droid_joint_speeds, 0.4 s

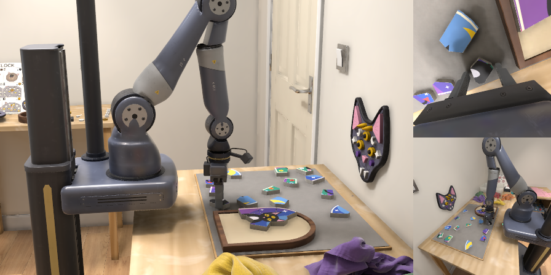R joints -5 44 129 0 7 17, 301 23 34, 0 0 -100, -20 -98 0, 61. Torso joints 537. Base. Camera 89 -1400 611, 12 96 -26, 99 -13 -1

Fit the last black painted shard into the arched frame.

[0.00, 0.00, 0.00, -0.02, 0.01, 0.02, 0.62, 0.000, 0.000, 0.000, 0.000]
